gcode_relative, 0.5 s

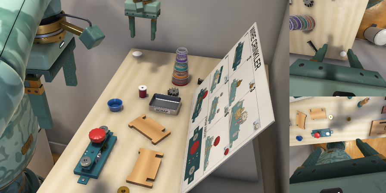R 331 -109 296, 0 0 -100, 0 -100 0, 110. L 383 473 142, -1 0 -100, -99 17 1, 63. Base. Camera 549 -513 622, -13 79 -60, 99 15 -2

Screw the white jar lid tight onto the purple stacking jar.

T2 G91 G1 X-34.3 Y79.1 Z-57.8 A0.4 B-0.4 C49.3 S62.9
